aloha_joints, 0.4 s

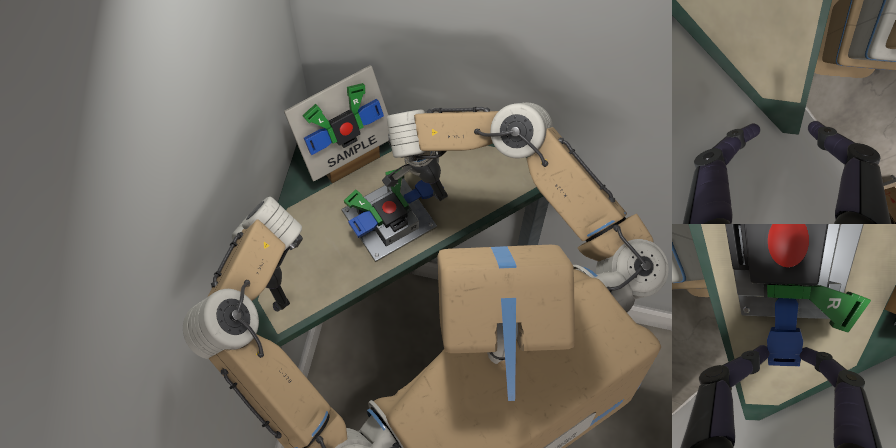R joints 110 2 -123 67 -77 27 155, 463 -189 64, -3 -16 -99, 100 -7 -2, 34, tips 0 -25 146, 0 26 146. L joints 124 15 -121 89 -75 29 165, 430 220 133, 0 11 -99, -99 -12 -1, 56, tips 0 36 146, 0 -36 146. Torso joints 482. Base. Camera -290 369 1877, 39 -17 -90, -55 -83 -8
[2.158, 0.260, -2.109, 1.560, -1.313, 0.506, 2.888, 0.44, 0.000, 0.036, 0.146, 0.000, -0.036, 0.146, 1.922, 0.031, -2.152, 1.170, -1.340, 0.470, 2.703, 0.27, 0.000, -0.025, 0.146, 0.000, 0.026, 0.146, 0.482, 0.000, 0.000, 0.000]

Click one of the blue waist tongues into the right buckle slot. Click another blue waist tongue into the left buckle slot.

[2.158, 0.261, -2.109, 1.560, -1.313, 0.506, 2.888, 0.44, 0.000, 0.036, 0.145, 0.000, -0.037, 0.146, 1.913, -0.007, -2.152, 1.130, -1.347, 0.485, 2.705, 0.15, 0.000, -0.005, 0.139, 0.000, -0.005, 0.134, 0.482, 0.000, 0.000, 0.000]
